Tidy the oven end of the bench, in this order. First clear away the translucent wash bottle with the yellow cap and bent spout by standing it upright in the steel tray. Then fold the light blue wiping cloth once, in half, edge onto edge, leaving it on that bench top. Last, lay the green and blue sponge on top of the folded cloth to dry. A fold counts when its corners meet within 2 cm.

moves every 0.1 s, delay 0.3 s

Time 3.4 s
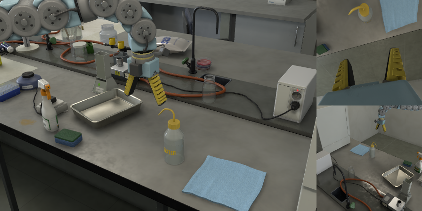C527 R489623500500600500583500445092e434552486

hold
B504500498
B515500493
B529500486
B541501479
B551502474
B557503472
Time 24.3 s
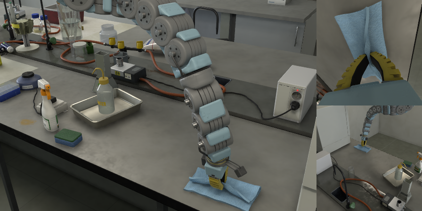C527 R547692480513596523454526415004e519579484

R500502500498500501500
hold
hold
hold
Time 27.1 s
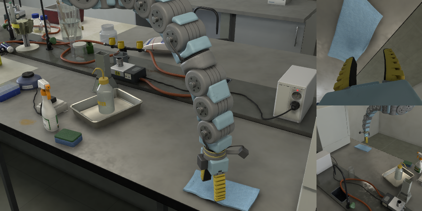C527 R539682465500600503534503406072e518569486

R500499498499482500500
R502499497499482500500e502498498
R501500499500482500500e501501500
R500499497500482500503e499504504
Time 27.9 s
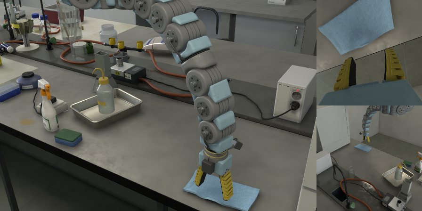C527 R539681463500600502579501438077e518569486

R500500499500490500500
R500500499499493500500e500503504
hold
R500500500500499500500
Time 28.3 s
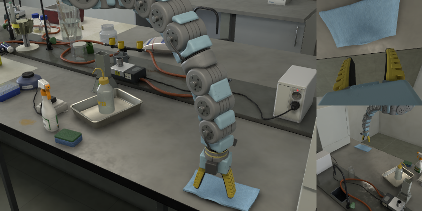C527 R540681462500600501591500460080e518568485

hold
hold
hold
B499498504
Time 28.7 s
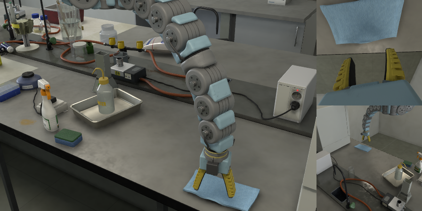C527 R540681462500600500594500466080e518569486

B498495510
B496492517
B494489524
B493485531
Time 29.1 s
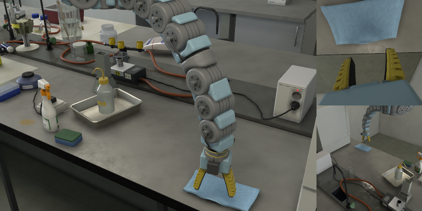C527 R540681462500600500594500467080e518569486

B491481537
B488478543
B485475549
B482472555
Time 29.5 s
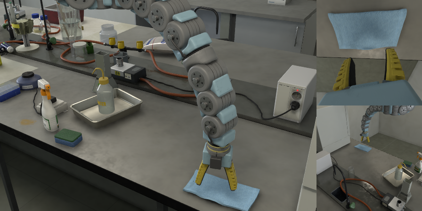C527 R543680469500600500597500474080e519569491

B479470560
B476468564
B472466568
B467465572
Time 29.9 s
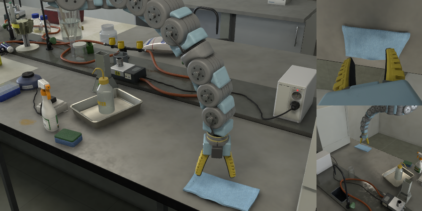C527 R543680483500600500599500490080e516569500

B463465576
B459465579
B456466580
B453468581
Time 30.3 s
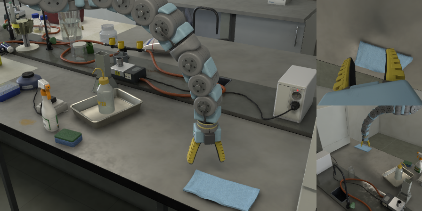C527 R536680501500600500599500511080e507569511

B450471582
B448475582
B447478582
B446481581
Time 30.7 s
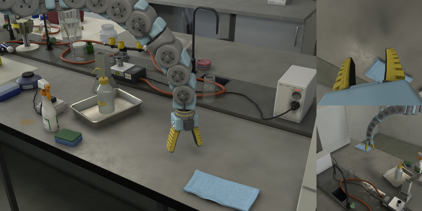C527 R518680521500600500593500536080e488569524

B447486579
B448489577
B450492575
B453496571
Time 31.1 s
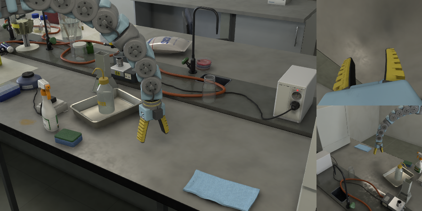C527 R489680538500600500581500558080e460569533

B457499567
B461501563
B465503559
B469504553
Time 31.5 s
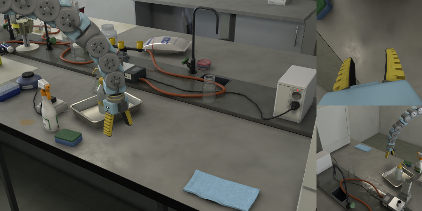C527 R455681550500600500566500575080e428569538

B473505547
B477505541
B481505535
B485505529
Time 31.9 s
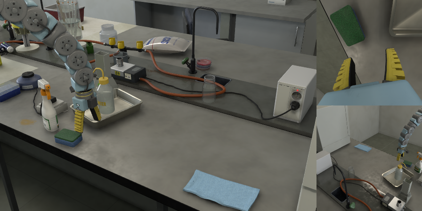C527 R426681557500600500552500585080e401569541

B489503523
B492502515
B496502508
hold
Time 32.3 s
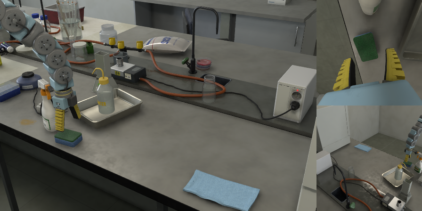C527 R407681560500600500543500590080e382569541

hold
hold
hold
R502504499
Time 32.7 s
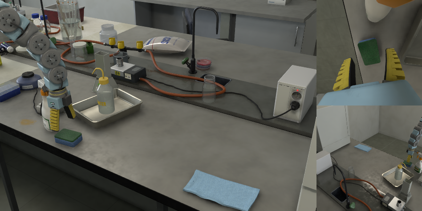C527 R404681561500600500541500591080e378569541

R504510498500500500497
R505519497
R506525498
R504527498
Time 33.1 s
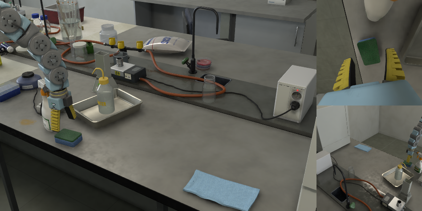C527 R404682561500600500541500591080e378569541

R501526498
R499519500
R500512499500500500473
R500505501
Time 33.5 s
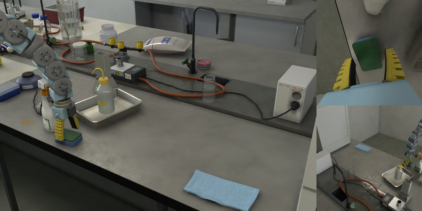C527 R406693560500600500541500591077e380579541

hold
hold
R500501500501500500496
hold
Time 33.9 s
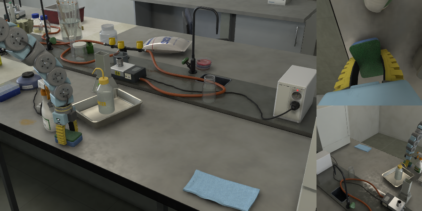C527 R406697560500600499541501591053e380586541

R500500500
R500499500
R500495500
R501489500
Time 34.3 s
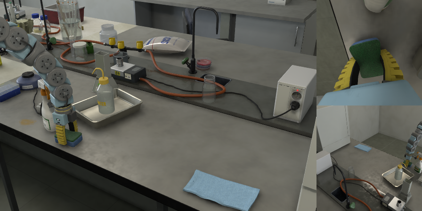C527 R406698560500600500541500591051e380586541

R502479501500501500500
R506473498499503500500
R516478494499507500500
R529486490499512500500e511498490
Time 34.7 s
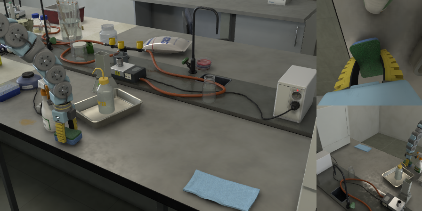C527 R406694560500600501541499591052e380583541

R535492485499515500500
R535494486500516500500
R531495489500514500500
R526498488500512500500
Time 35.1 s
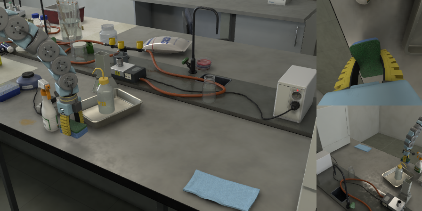C527 R415685557500600500553500585052e384575539

R518499491500509500500
R511499494500505500500
hold
R503499500
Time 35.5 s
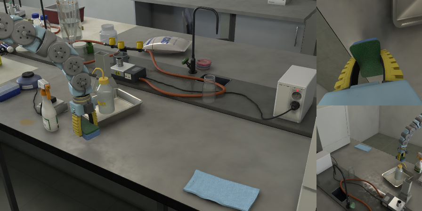C527 R428683551500600500569500572052e391578533

hold
hold
hold
B503499495
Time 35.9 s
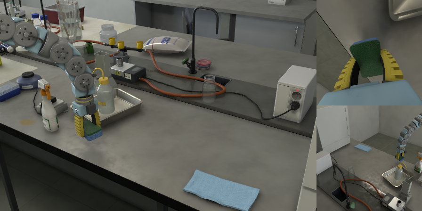C527 R430683551500600500571500570052e393579532

B508497487
B514494478
B520493469
B526492460
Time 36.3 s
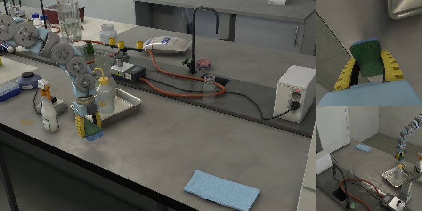C527 R432683550500600500572500570052e394579532

B532490453
B537490446
B542491439
B548492433
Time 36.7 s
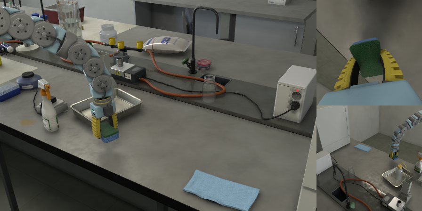C527 R450683546500600500579500562052e408579532

B552493429
B556495426
B558499423
B560503420
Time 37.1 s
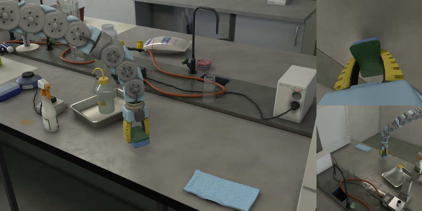C527 R482683537500600500589500546052e436579530

B560506420
B560510421
B558513422
B554516424
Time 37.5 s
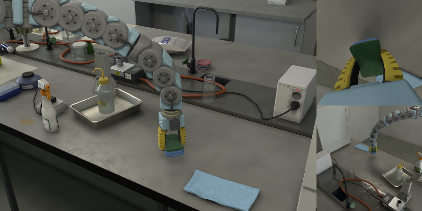C527 R513683521500600500597500523052e468579525

B549518428
B544519434
B539520439
B534519445
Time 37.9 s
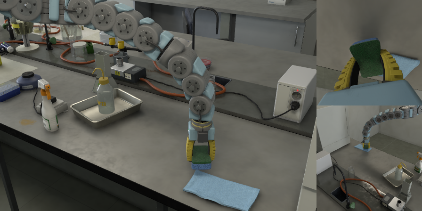C527 R535683503500600500600500499052e493579517

B529517451
B523516459
B517513468
B512509477
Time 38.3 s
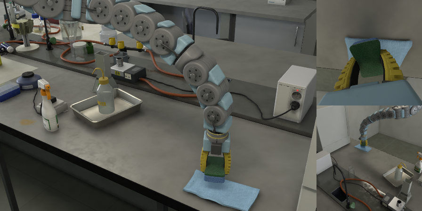C527 R545683487500600500598500481052e507579508

B507506486
B503502494
hold
hold
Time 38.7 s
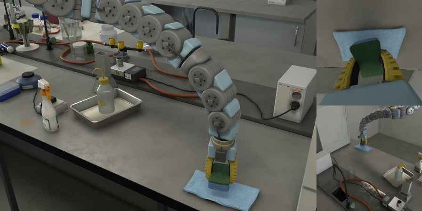C527 R547683479500600500596500472052e512579502

hold
hold
R501500504
R503502507
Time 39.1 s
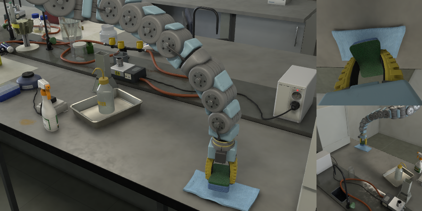C527 R547683478500600500596500472052e513579502

R503510507
R502520504499499500500
R500523503
R498520501500500500500
R500514500
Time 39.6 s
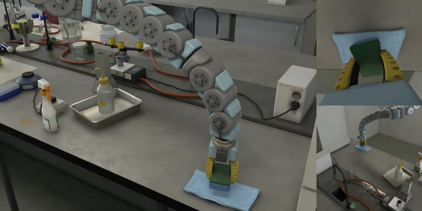C527 R548685480500600500596500472052e513581503

R500510500
R499506500
hold
hold
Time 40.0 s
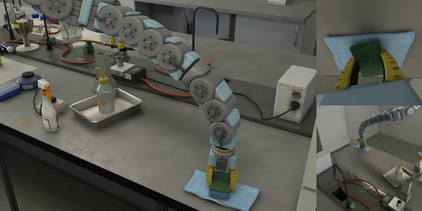C527 R549693481500600499596500472052e512591503

R500500501
hold
hold
hold
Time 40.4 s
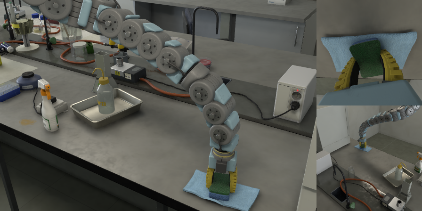C527 R548695481500600500596500472052e511592503

R499500501
hold
hold
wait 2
R500500499500500500519
